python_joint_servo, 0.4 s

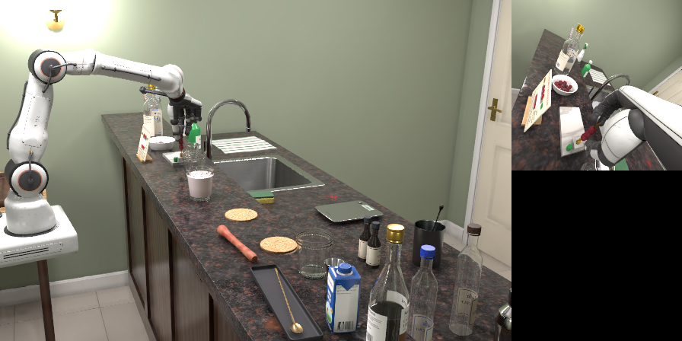R joints -3 9 95 27 58 -81, 654 170 127, 7 13 -99, 67 73 14, 44, tips 22 34 176, 34 99 178, 9 99 178, -14 57 93, -30 56 85. Torso joints 569. Base. Camera -122 -1878 647, 45 84 -29, 88 -47 1
arm.servo_j([-0.050, 0.163, 1.664, 0.474, 1.016, -1.409])
arm.gripper.move(0.044)
arm.move_thumb(0.022, 0.034, 0.176)
arm.move_index(0.034, 0.099, 0.178)
arm.move_middle(0.009, 0.099, 0.178)
arm.move_ring(-0.014, 0.057, 0.093)
arm.move_little(-0.030, 0.056, 0.085)
torso.move(0.569)
base.move(0.000, 0.000, 0.000)

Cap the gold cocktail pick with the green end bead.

arm.servo_j([-0.051, 0.143, 1.596, 0.401, 1.081, -1.338])
arm.move_index(0.034, 0.100, 0.178)
arm.move_middle(0.009, 0.099, 0.177)
arm.move_ring(-0.014, 0.057, 0.094)
